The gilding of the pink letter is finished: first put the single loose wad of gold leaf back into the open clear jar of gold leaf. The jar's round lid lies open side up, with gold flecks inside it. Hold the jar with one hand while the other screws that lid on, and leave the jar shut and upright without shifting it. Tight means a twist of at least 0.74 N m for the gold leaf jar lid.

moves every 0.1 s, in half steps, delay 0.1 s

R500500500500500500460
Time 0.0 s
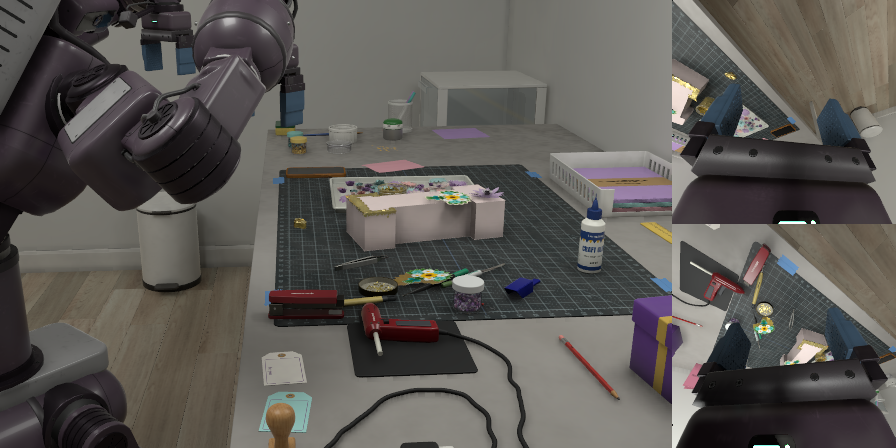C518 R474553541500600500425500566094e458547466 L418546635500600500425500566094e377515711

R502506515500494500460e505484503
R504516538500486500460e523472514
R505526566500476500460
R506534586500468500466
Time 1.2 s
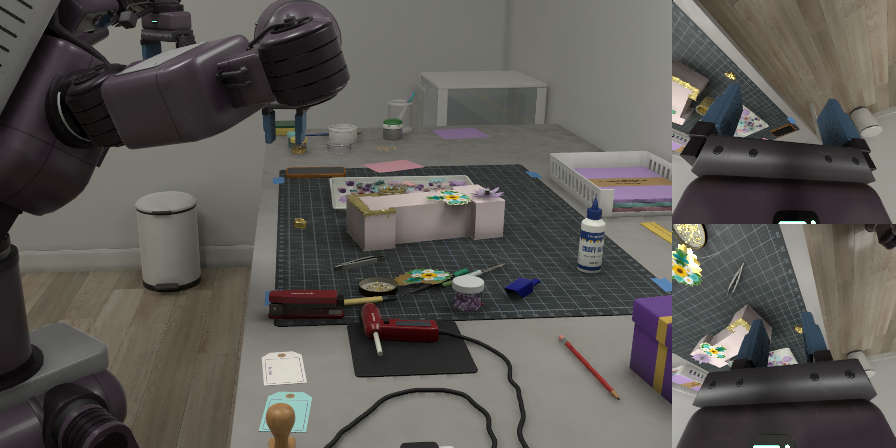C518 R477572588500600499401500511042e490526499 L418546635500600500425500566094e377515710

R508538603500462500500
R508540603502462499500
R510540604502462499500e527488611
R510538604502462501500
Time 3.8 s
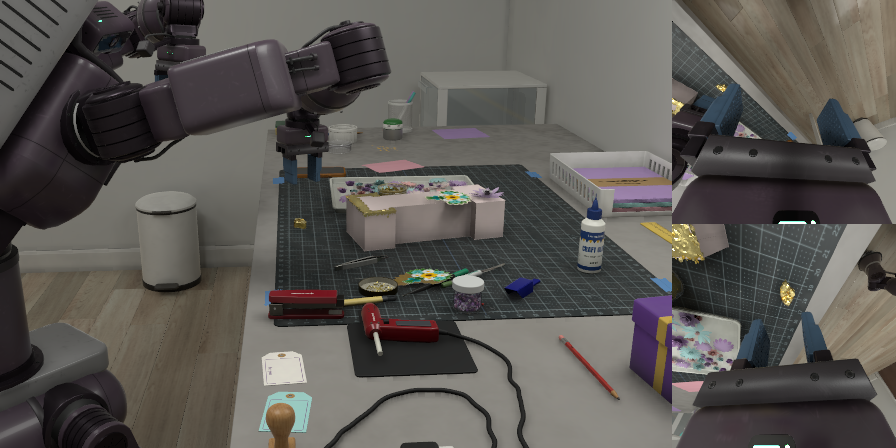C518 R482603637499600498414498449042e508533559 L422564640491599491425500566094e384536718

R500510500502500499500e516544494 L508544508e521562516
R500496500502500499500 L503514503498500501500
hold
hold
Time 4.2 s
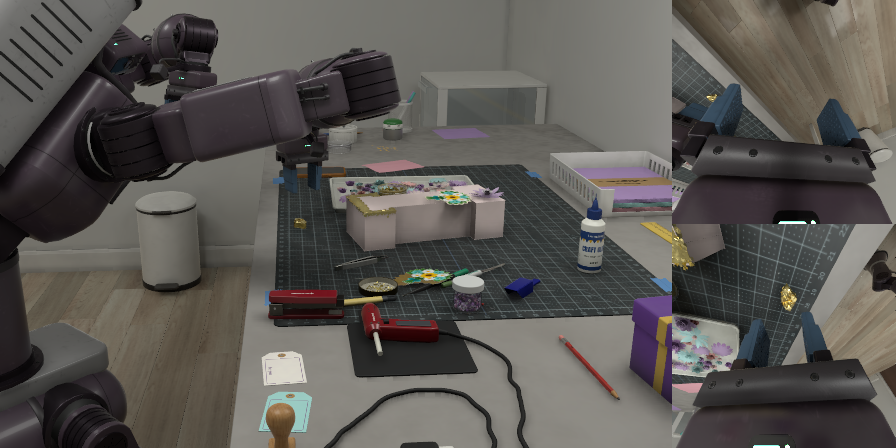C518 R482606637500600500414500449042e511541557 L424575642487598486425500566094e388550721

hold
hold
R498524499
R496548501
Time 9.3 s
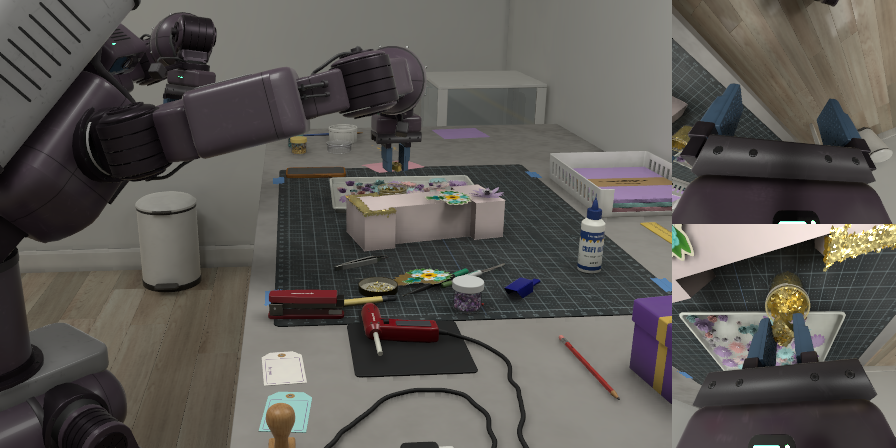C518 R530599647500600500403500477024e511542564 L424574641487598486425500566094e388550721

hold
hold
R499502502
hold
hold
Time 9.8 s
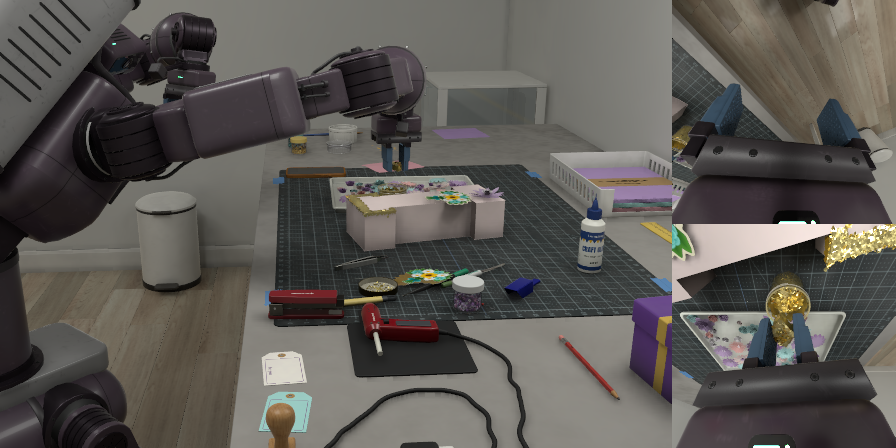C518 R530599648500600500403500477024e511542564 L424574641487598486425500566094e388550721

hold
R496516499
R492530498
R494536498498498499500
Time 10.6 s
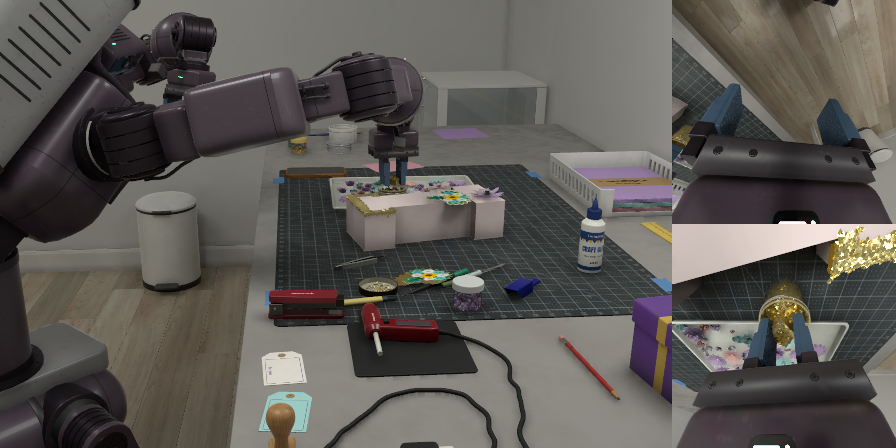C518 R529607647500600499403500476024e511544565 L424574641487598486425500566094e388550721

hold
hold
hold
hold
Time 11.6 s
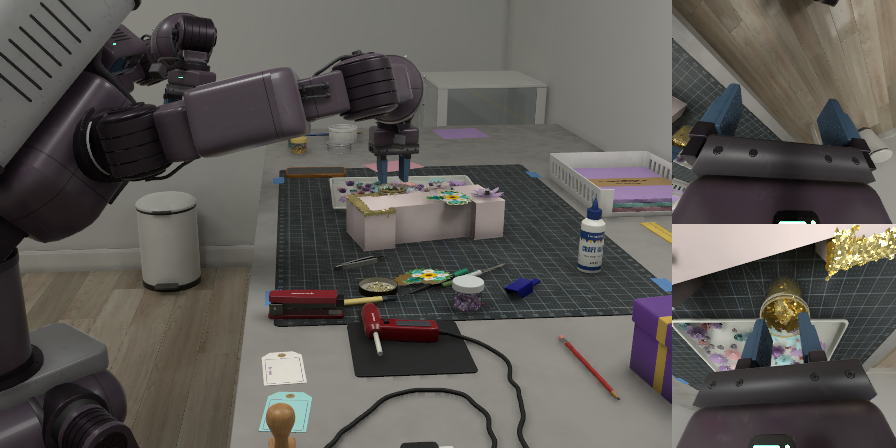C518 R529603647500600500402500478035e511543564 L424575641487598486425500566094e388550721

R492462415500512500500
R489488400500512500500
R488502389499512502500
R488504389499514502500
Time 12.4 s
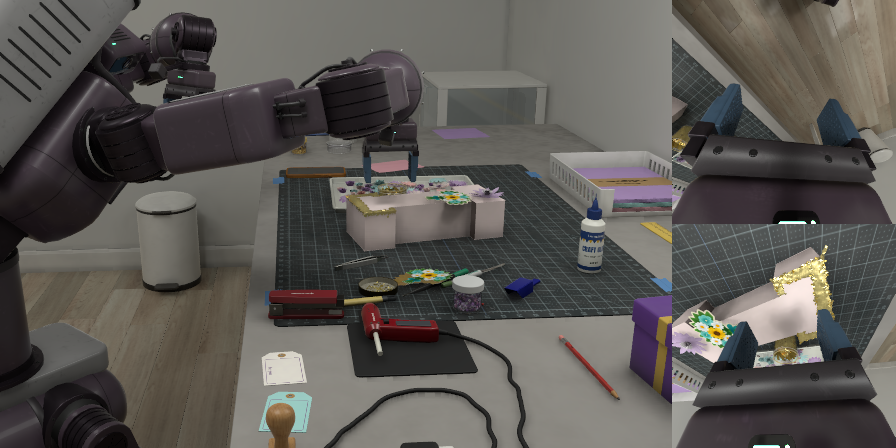C518 R524595608501600500400501495075e506543524 L424574641487598486425500566094e388550721

R488502389498512499500e450514402
R488502389498512499500
R489502392500512500500
R488502389499512502500
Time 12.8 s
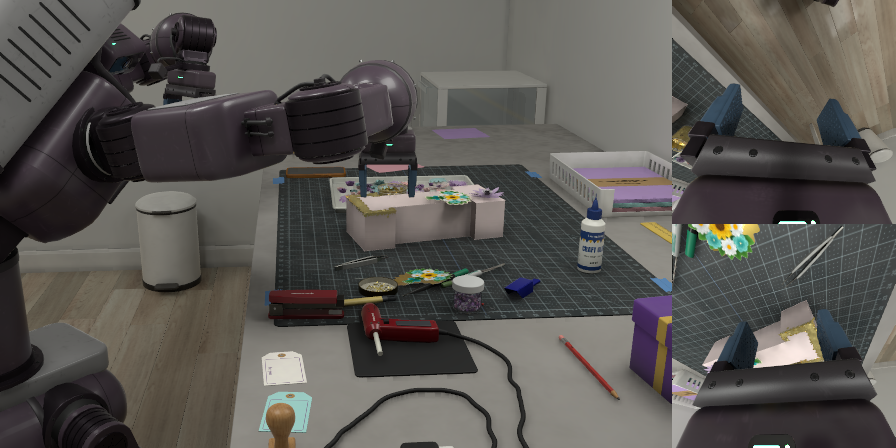C518 R522596585500600500400500504075e495547503 L424575641487598486425500566094e388550721

R488502389499514502500
R488504391500514500500e421516423
R487518399498514499500
R490534414498512499500
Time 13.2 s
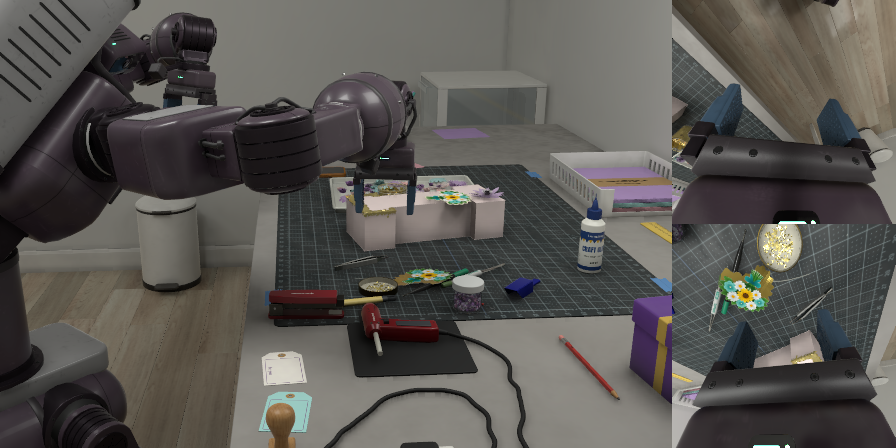C518 R519597562500600500401500514075e480552485 L424575641487598486425500566094e388550721

R495548449500510500500
R499550481500508500500
R501532498
hold
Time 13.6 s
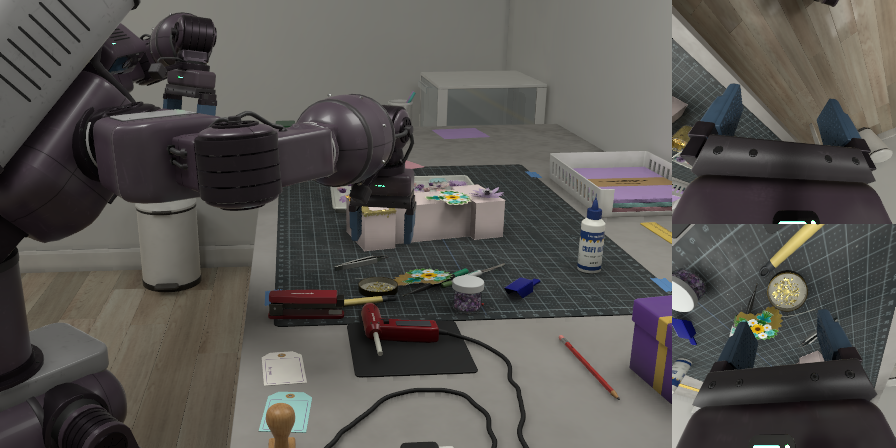C518 R518605551500600500402500521075e471554478 L424574641487598486425500566094e388550721

hold
hold
hold
hold
hold
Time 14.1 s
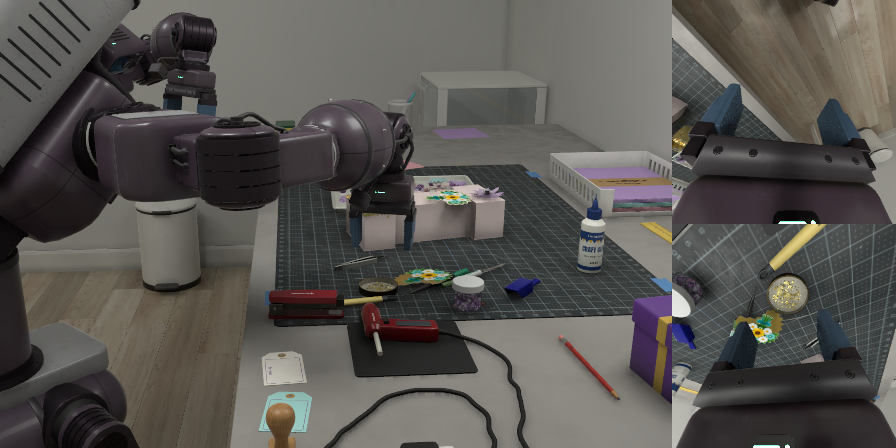C518 R518607551500600500402500522075e471554478 L424574641487598486425500566094e388550721

R501500502
hold
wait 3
L501500496498498501500
L503500490495492503500
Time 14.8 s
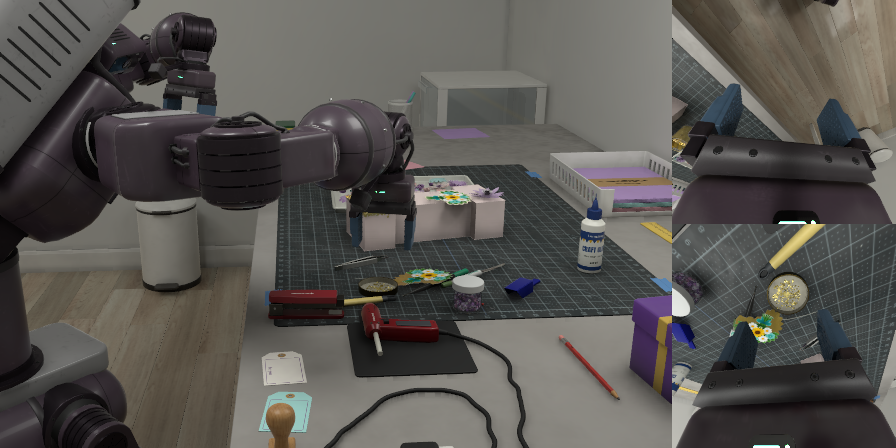C518 R518607551500600500402500521075e471554478 L424574641487598486425500566094e388550721

L504500485490486506500
L506500479486480507500e500502500
L509500473481474509500e500502500
L511498468478468513500e502506499
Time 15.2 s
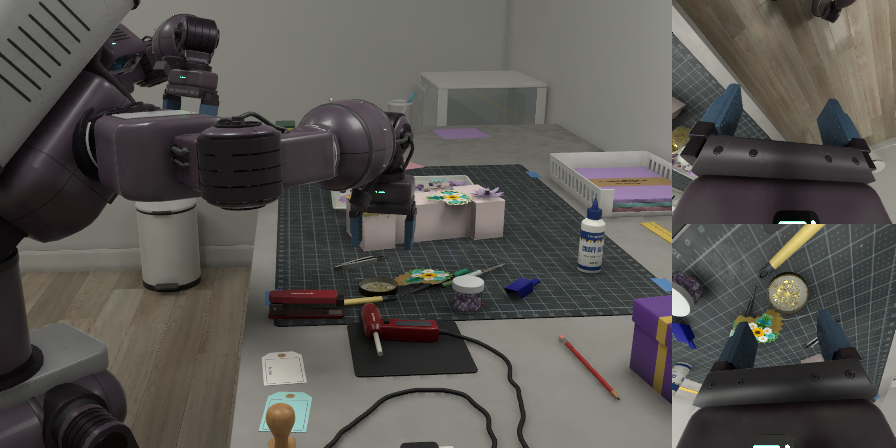C518 R518607551500600500402500521075e471554478 L424574638486597478419501559094e388551721

L515496460475464518500e505512497
L518492457472458521500e505512497
L522486454470452527500e504514499
R500500500 L527484453467448533500e507516498
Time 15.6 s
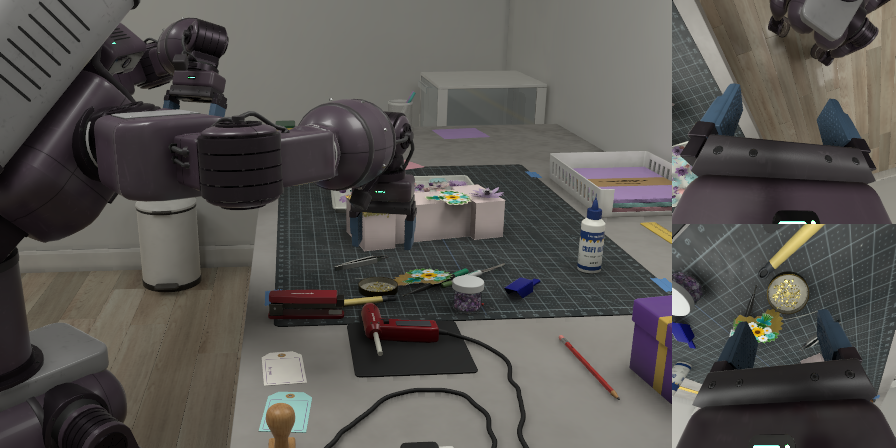C518 R518606551500600500402500521075e471554478 L427573630483589458407499536094e389552721

L536478452465444538500e507516498
L539474453462442542500e507518498
L547468455461438547500e505520497
L556466461458436555500e505522497
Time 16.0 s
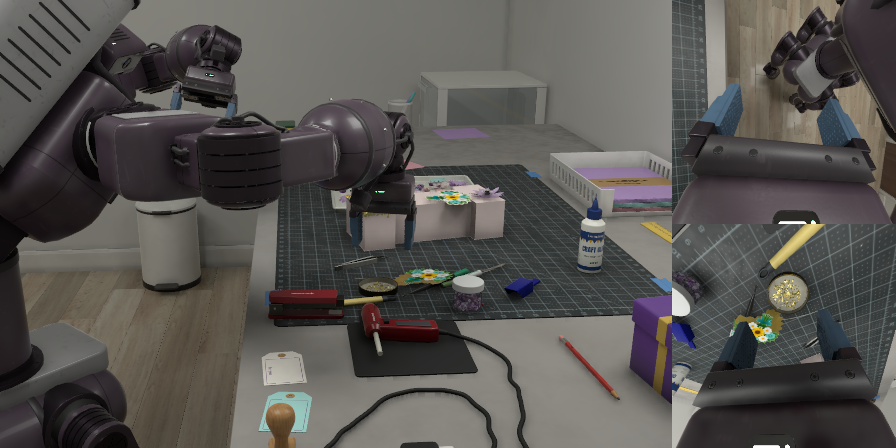C518 R518606551500600500402500521075e471554478 L434569620483570431403477500094e390555720

L565462467457436561500e505520497
L575462476455438567500e507522498
L582464487452438570500
L590466497449440573500
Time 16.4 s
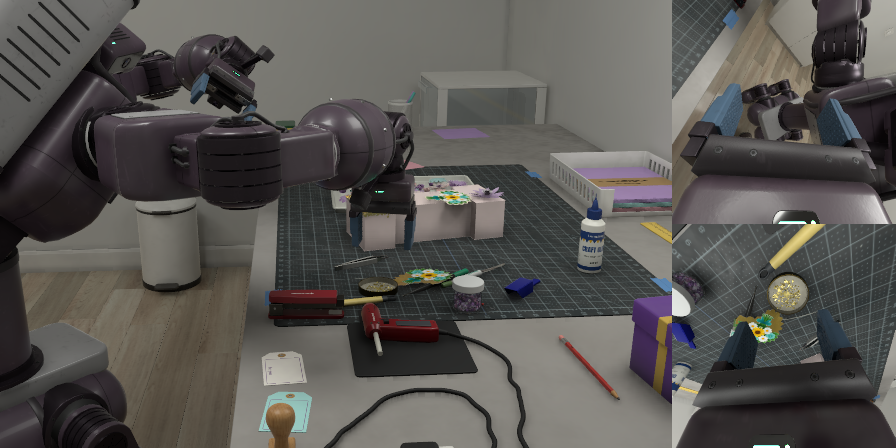C518 R518606551500600500402500522075e471554478 L447561613496541409429435473094e392559719

L593468508449442575500
L598476520446444577500
L601486531445446576500
L601494539443448574500
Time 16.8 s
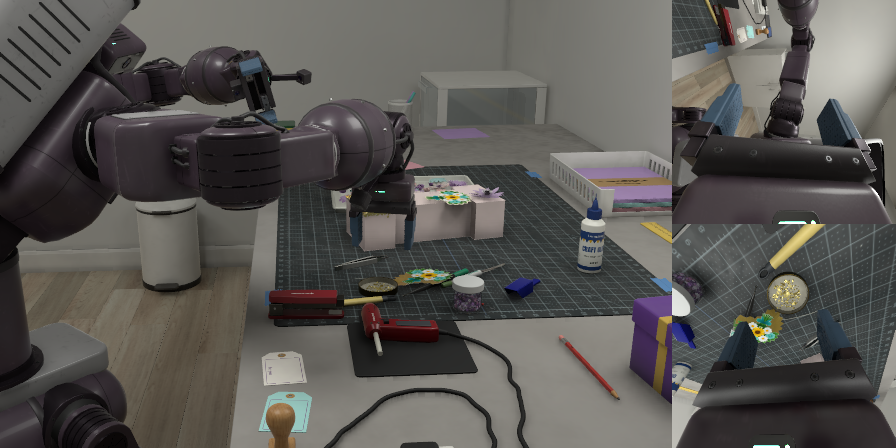C518 R518606551500600500402500522075e471554478 L467555615523511403486402485094e393564718

L599500547444452572500e505524495
L593510554442454570500
L587520560441456565500
L580526565443458559500
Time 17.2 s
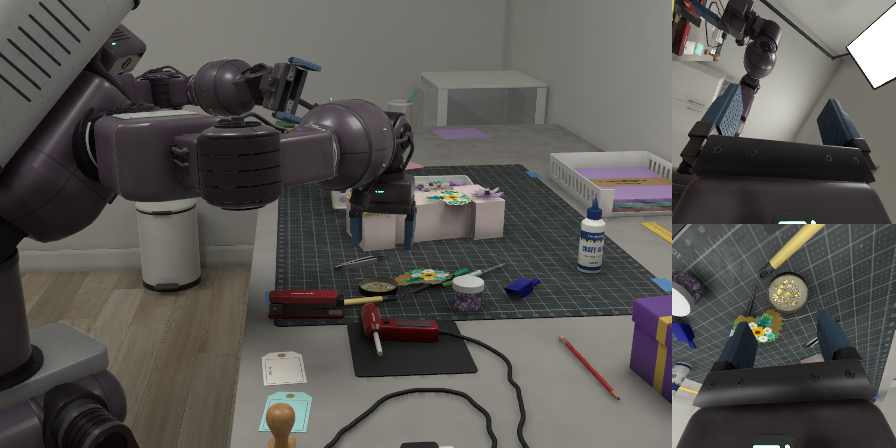C518 R518606551500600500402500521075e471554478 L487555624554494416535411529094e395568717

L572530565444462554500
L564536563448464548500
L554538560451466543500e503516495
L545536555457468536500e501508496
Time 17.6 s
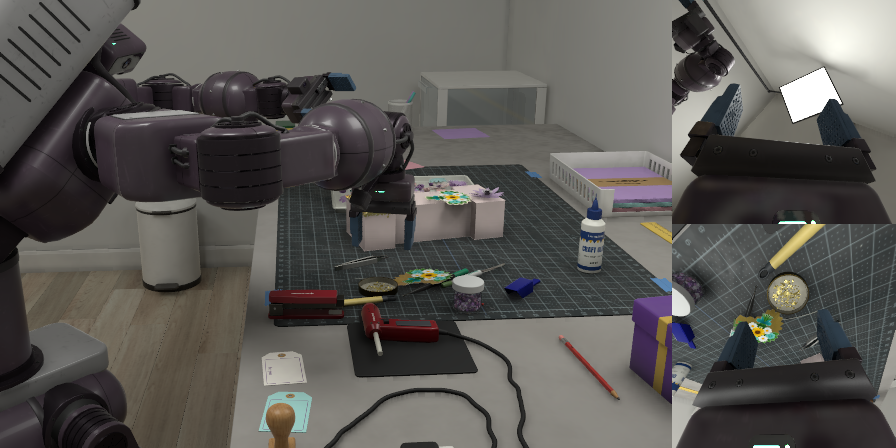C518 R518606551500600500402500521075e471554478 L503562637578491438550450570094e396572716

L536534551461472531500e501508496
L529534545466476526500
L523532539472480521500
L517524529479484517500
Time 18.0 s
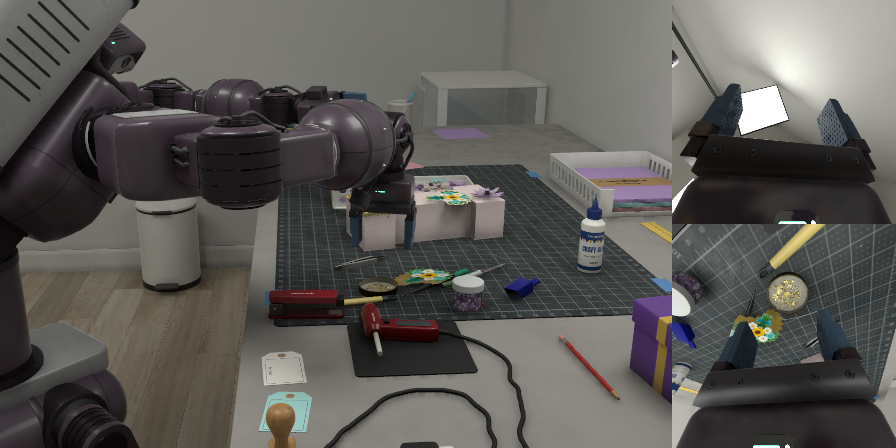C518 R518606551500600500402500522075e471554478 L511569648590496458541484590094e396575715

L511516520484488512500e502498499
L507510512490492508500e502498501
L502506507
hold
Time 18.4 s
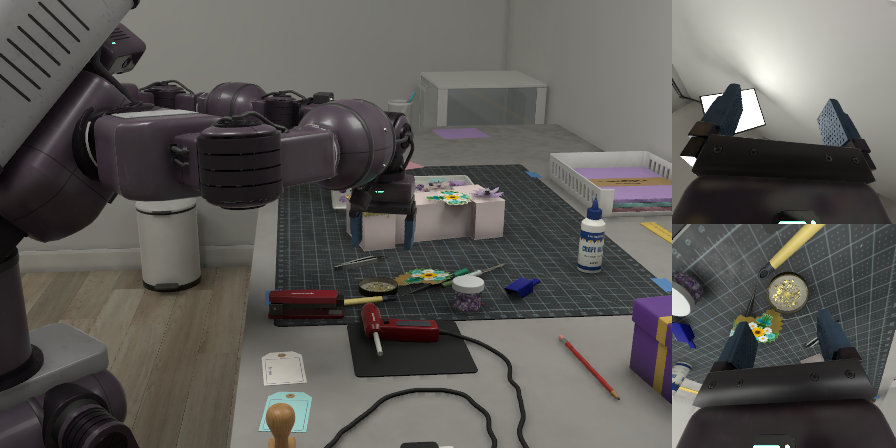C518 R518606551500600500402500522075e471554478 L513573653594500466534500594094e396576715

hold
L501498498
hold
R498516499
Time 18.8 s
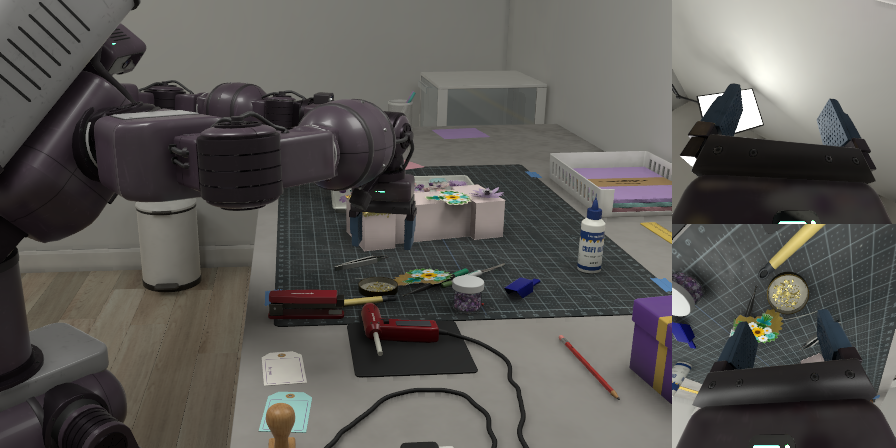C518 R518606551500600500402500521075e471554478 L513573653594500467533500594094e396576715

R494536498
R493554496
R493562496498498499500
R494556498e509498506
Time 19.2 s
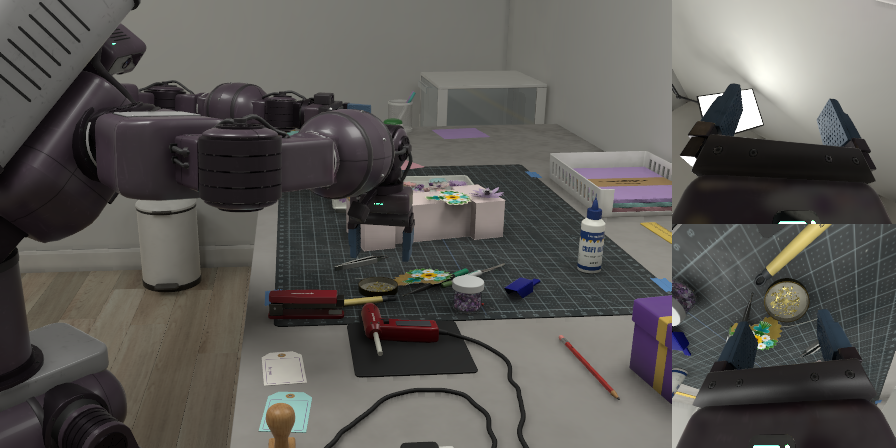C518 R517613551500600500402500522075e471555478 L514573653594500467533500594094e396576715

R496544499e509496506
R498534499
R501530498
R502520501
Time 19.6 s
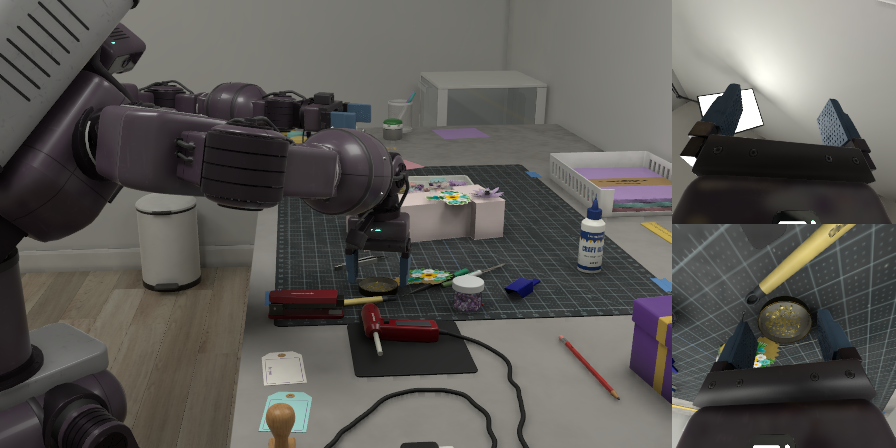C518 R516623550500600499402501521075e473555479 L513573653594500467533500594094e396575715

R500508500
hold
R500500500500500500460
R500500500500500500460
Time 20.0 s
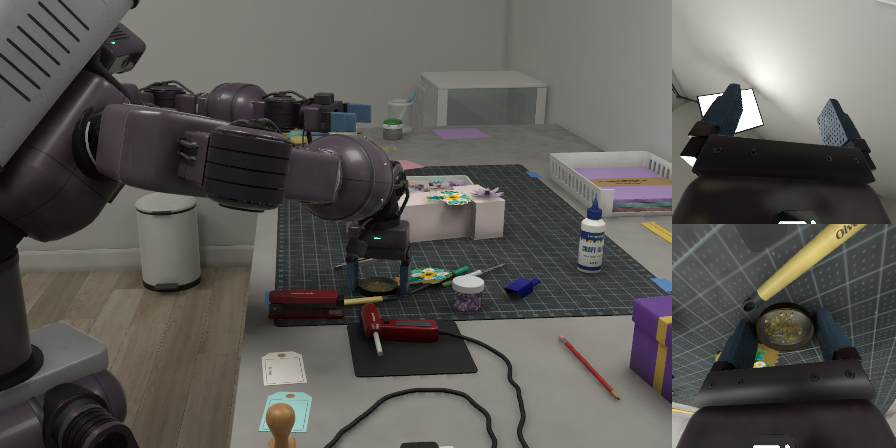C518 R516625550500600499402501521075e473555479 L514573653594500467533500594094e396576715

R500500500500500500460
R500498500500500500490
R500500500500500500490
R500500500500500500490
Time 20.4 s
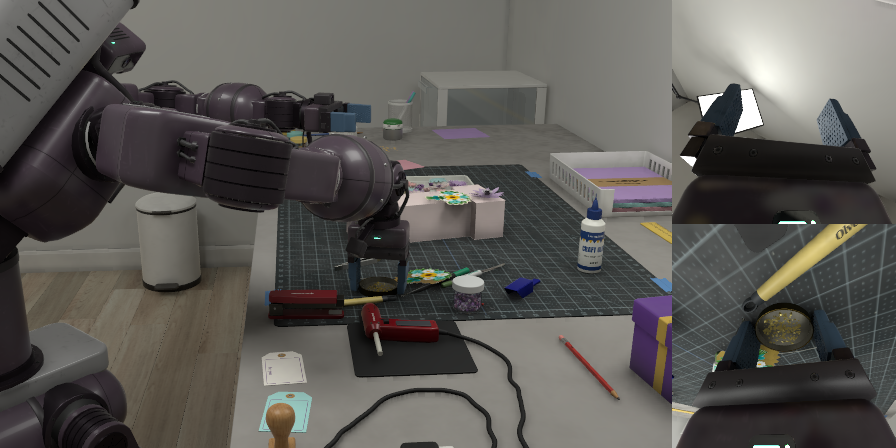C518 R516625550500600499402501521067e473555479 L514573653594500467533500594094e396576715

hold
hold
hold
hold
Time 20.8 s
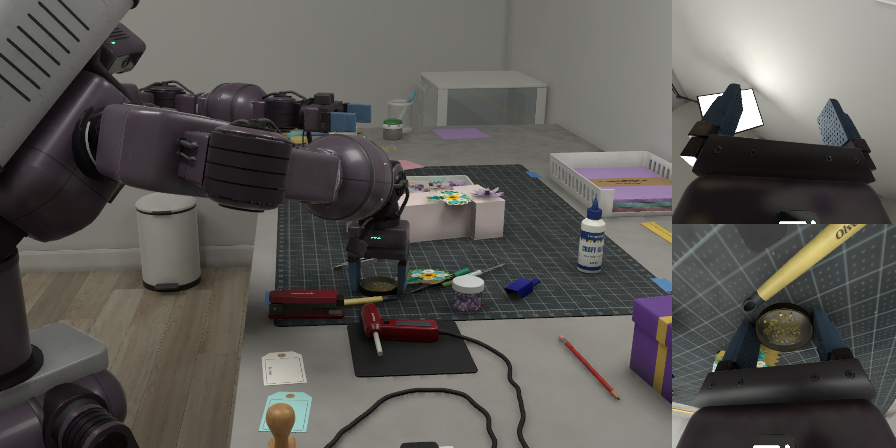C518 R516625550501600499402501521067e473555479 L514573653594500467533500594094e396576715

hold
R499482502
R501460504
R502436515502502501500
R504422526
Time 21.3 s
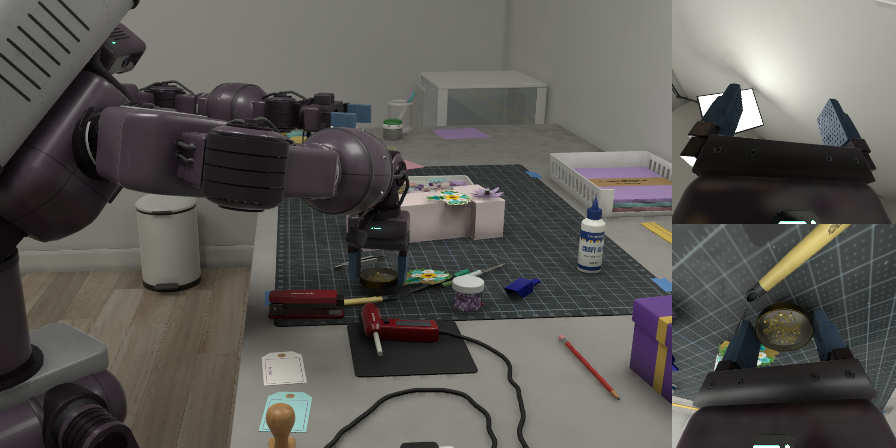C518 R516620551501600499402501521067e472555479 L514573653594500467533500594094e396576715

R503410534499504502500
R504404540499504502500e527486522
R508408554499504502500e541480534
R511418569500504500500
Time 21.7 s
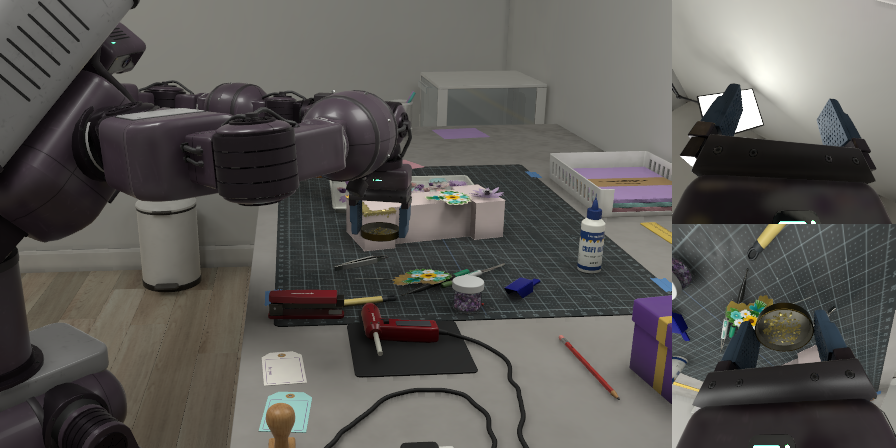C518 R517601558500600500403500523068e475553481 L514573653594500467533500594094e396576715

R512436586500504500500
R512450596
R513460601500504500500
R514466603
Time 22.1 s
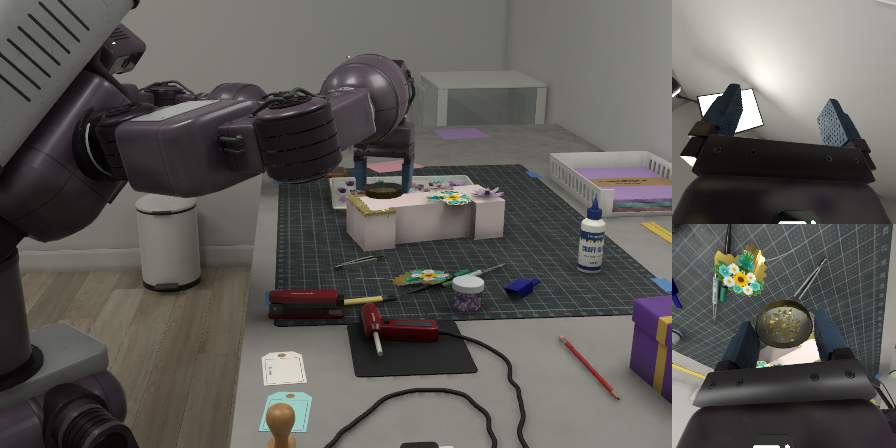C518 R520588576500600500403500526068e488549493 L514573653594500467533500594094e396576715

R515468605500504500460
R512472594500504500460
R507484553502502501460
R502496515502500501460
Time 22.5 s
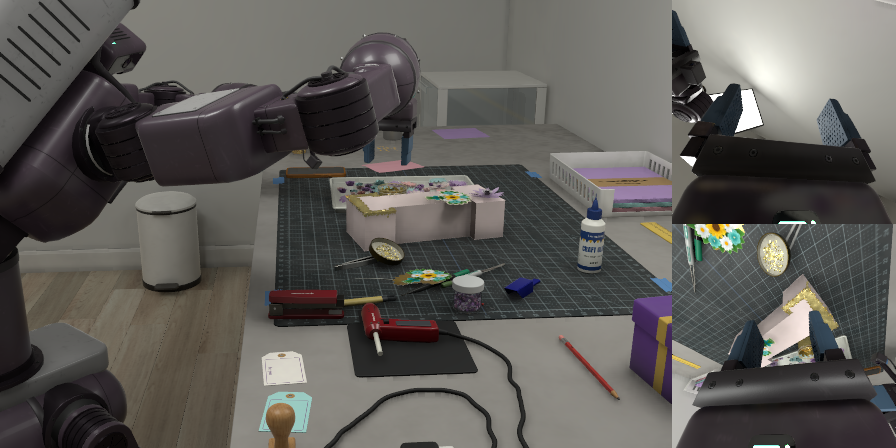C518 R523582596500600499404500529057e500545512 L514573653594500467533500594094e396576715

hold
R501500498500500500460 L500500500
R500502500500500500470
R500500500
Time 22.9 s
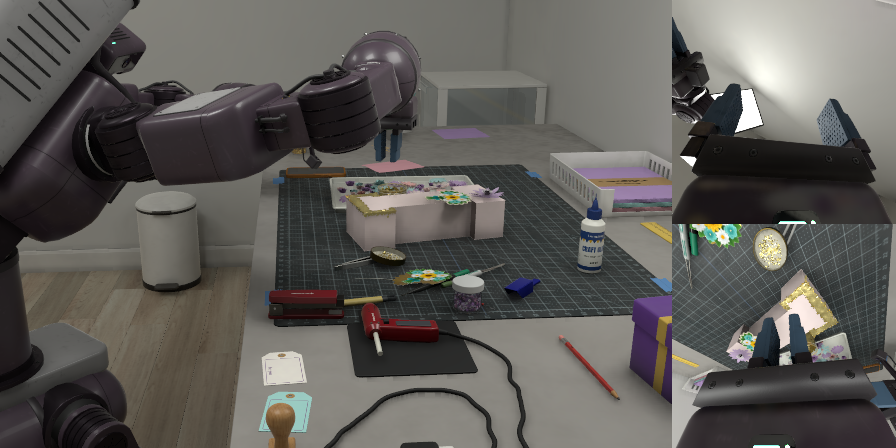C518 R523582597499600500404499529008e501544513 L514573653594500467533500594094e396576715

R500500500500500500540 L500498500
R504514491499502504540
R509532475497502510540
R514552462496504515540
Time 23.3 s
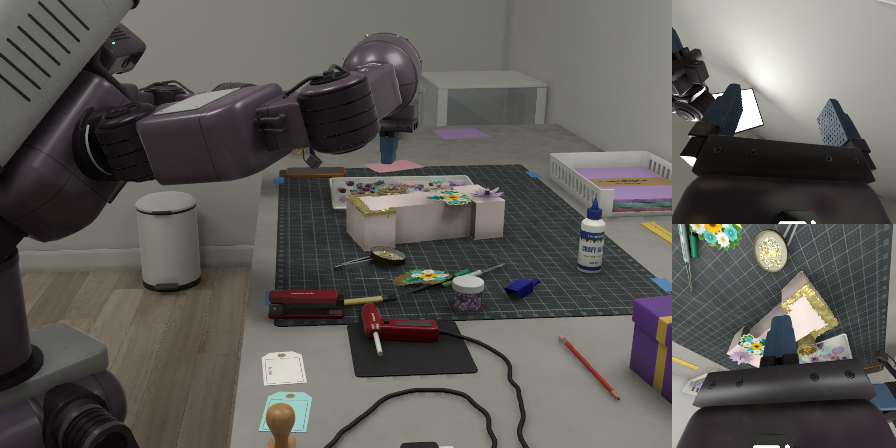C518 R523584595498600499404498529000e501545513 L514573653594500467533500594094e396575715

R516562455493506517540
R514570456493506517540
R510572461496504514540
R504562476498502508530
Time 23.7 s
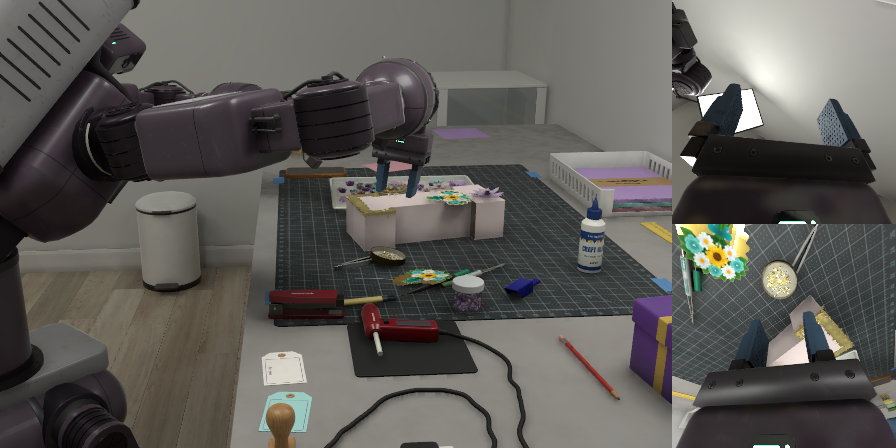C518 R526597587485599496406488533052e499546509 L514573653594500467533500594094e396576715

R497548489
R496526499
R498510499
hold
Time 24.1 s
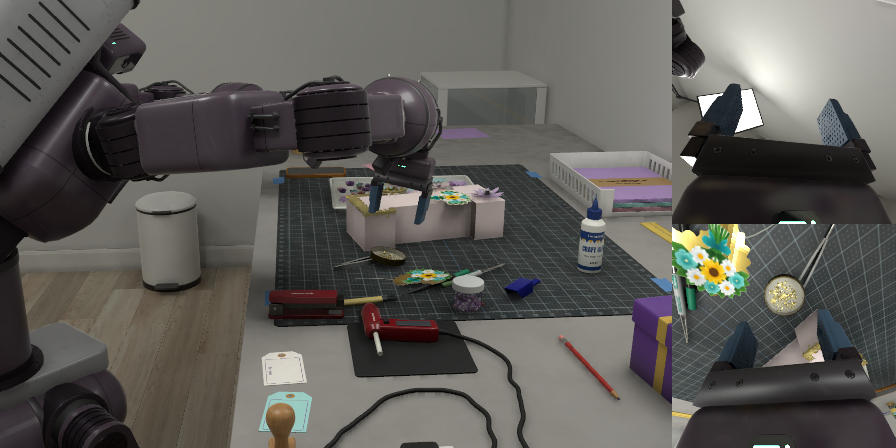C518 R526605584483598495407486534075e499547508 L514573653594500467533500594094e396575715

hold
R496520499502500501500
R492544498
R491560496504500501500
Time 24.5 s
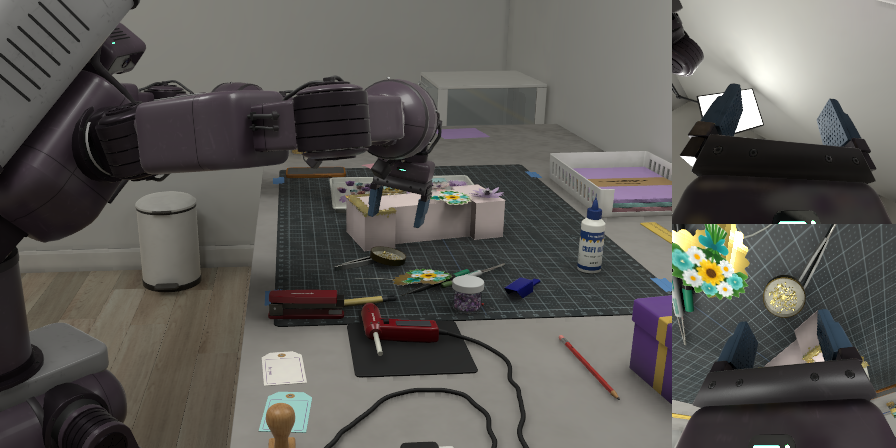C518 R525608584483598496407485533075e499547508 L514573653594500467533500594094e396575715

R490560497 L500500500
R490550497
R492538498
R494532498
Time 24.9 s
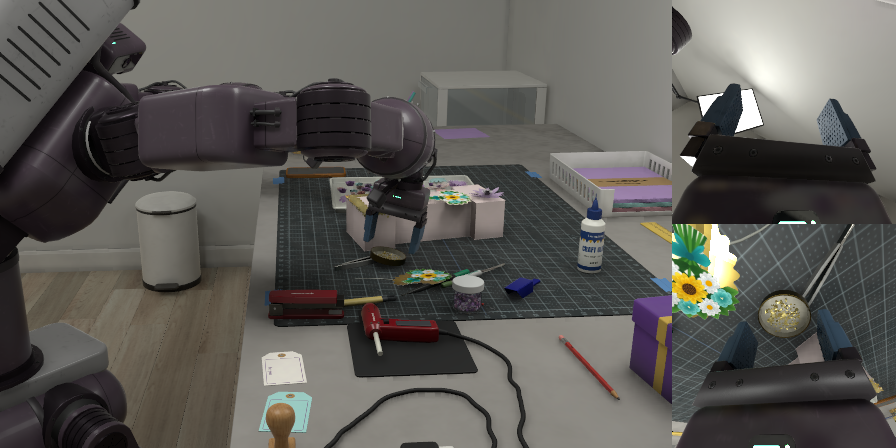C518 R523620584483598497407485533075e499547509 L514573653594500467533500594094e396575715

R496526499502500501500e502494507
R498516499
hold
hold
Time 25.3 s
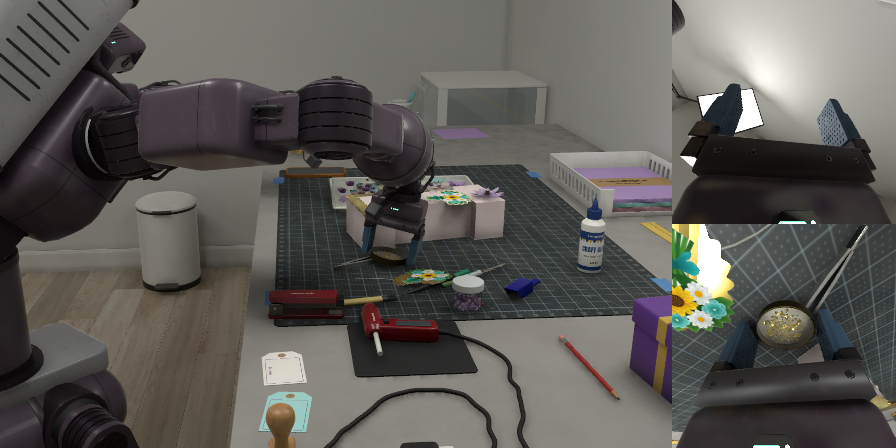C518 R523624583482598498407484533075e500546510 L514573653594500467533500594094e396575715

R499500502500500500460
R500500500500500500460
R500500500500500500460
R500500500500500500460
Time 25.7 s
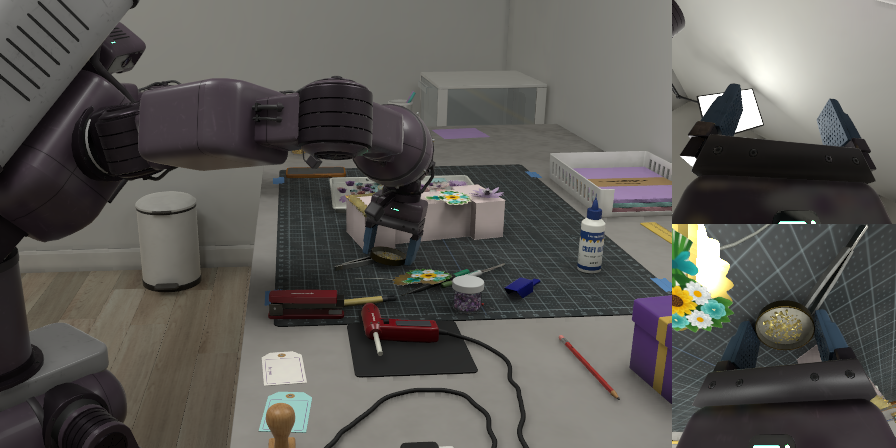C518 R523624583482598498407484533067e500546510 L514573653594500467533500594094e396575715

R500500500500500500490
R500500500500500500490
R500500500500500500490
hold
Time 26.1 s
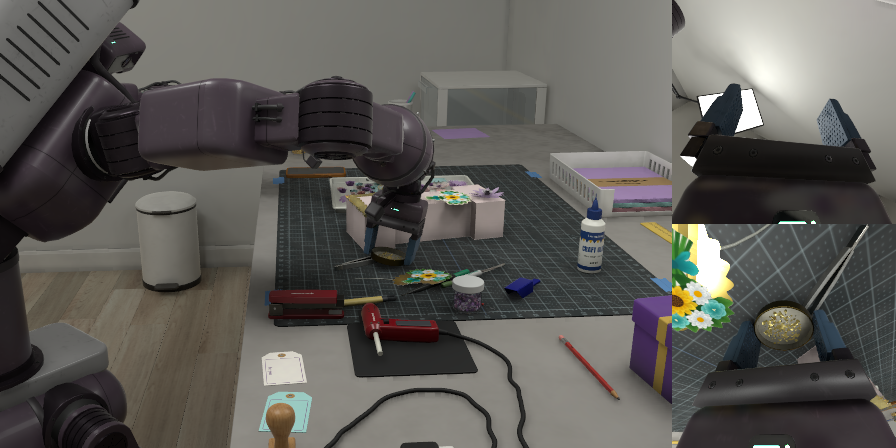C518 R523624583482598498407484533066e500546510 L514573653594500467533500594094e396575715

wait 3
R502482501
R505460503501500498500
R507438506501500496500
R507424506500500494500
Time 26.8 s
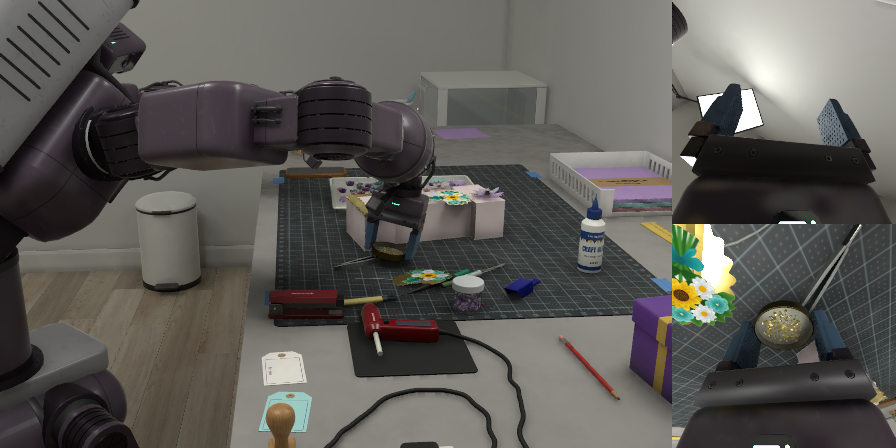C518 R523620584483599498407484533066e499547509 L514573653594500467533500594094e396575715

R508410508500500494500
R509402515500500492500
R509402527500500492500
R510408542500500492500
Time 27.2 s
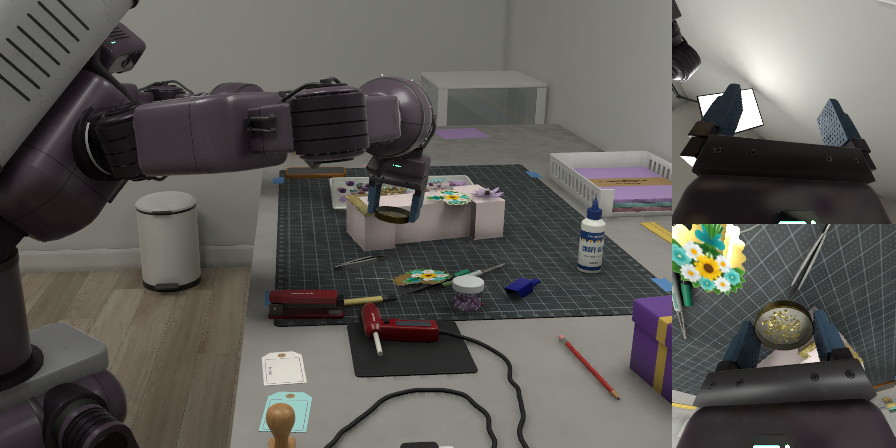C518 R525602586488599499406489533066e498547507 L514573653594500467533500594094e396575715

R508424564502500494500
R505440582502500494500
R504454594500500494500
R505462599
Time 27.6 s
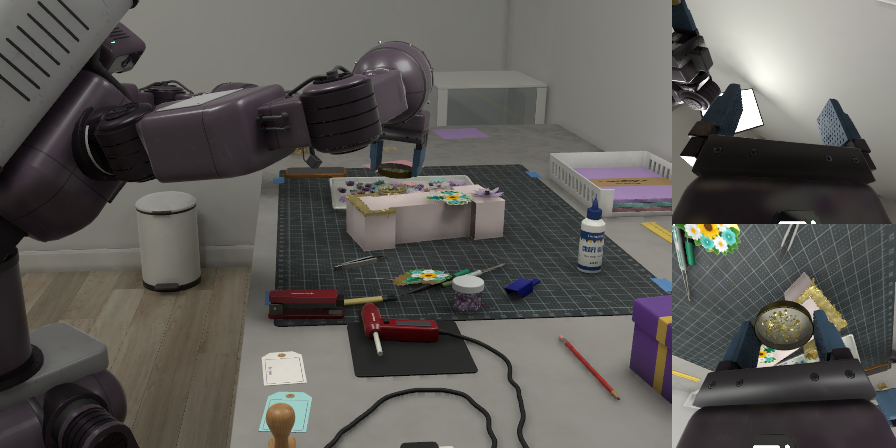C518 R527586598493600499406494533066e502544516 L514573653594500467533500594094e396576715

R504464600501500496500e525478592
R504466600502500494500e521482591
R504468600502500494500e517486593 Le499500502
R506472601502500494500
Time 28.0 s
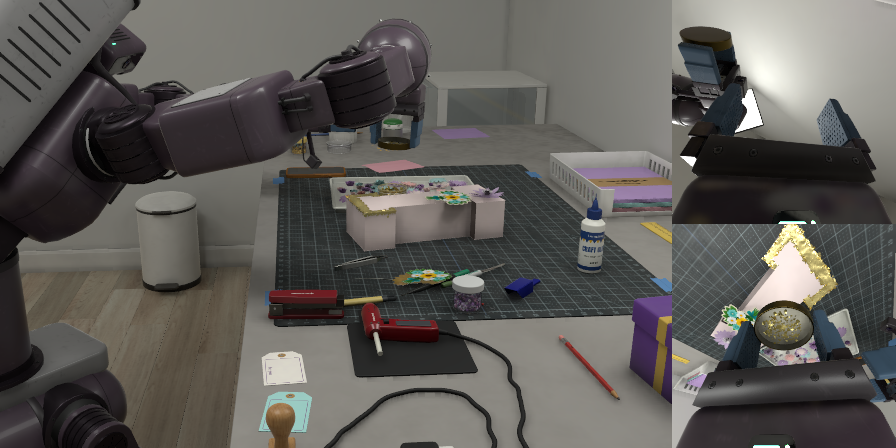C518 R528578619496600499406497533066e508539535 L514573653594500467533500594094e396576715

R507480599
R508490595
R508500581501500498500
R505500557
